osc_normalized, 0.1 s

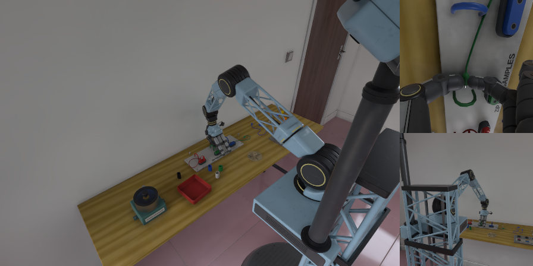R 782 -109 19, -18 -1 -98, -98 0 18, 4, tips 0 -16 158, 30 106 172, 0 12 160, -30 110 169. Base. Camera -171 717 1051, 65 -48 -59, -62 -79 -5

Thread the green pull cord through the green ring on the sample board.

[-0.001, 0.025, -0.004, 0.000, 0.000, 0.000, 1.00, 0.000, 0.000, 0.000, 0.000, 0.000, 0.000, 0.000, 0.000, 0.000, 0.000, 0.000, 0.000, 0.000, 0.000, 0.000]
